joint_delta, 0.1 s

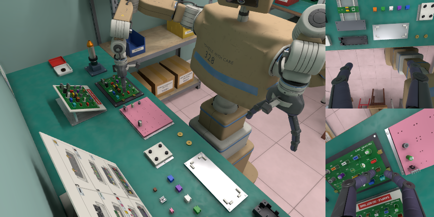R joints 114 43 -119 103 -73 11 85, 398 -330 70, 0 -1 -100, 45 89 -1, 19, tips 0 -18 146, 0 17 146. L joints 170 46 -133 123 -84 50 -120, 274 350 291, 0 0 -100, 0 -100 0, 126, tips 0 75 146, 0 -74 147. Torso joints 425. Base. Camera 785 528 787, -43 -59 -68, -81 59 0

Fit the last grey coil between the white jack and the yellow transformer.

R496435509563529493550501t500499500i500501500 L500500500500500500499500 B500500500
